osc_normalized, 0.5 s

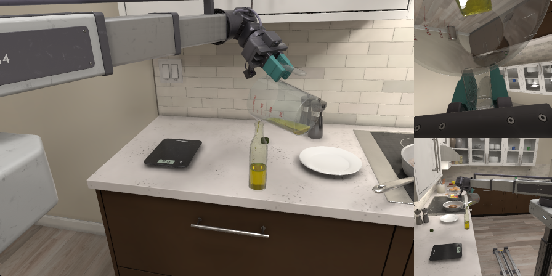R 571 -423 370, -52 -63 -58, 77 -64 0, 22. Base. Camera -173 -429 529, 88 24 -41, 25 -97 -4

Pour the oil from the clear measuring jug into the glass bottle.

[0.014, 0.020, 0.028, -0.030, 0.026, 0.000, 1.00, 0.000, 0.000, 0.000]
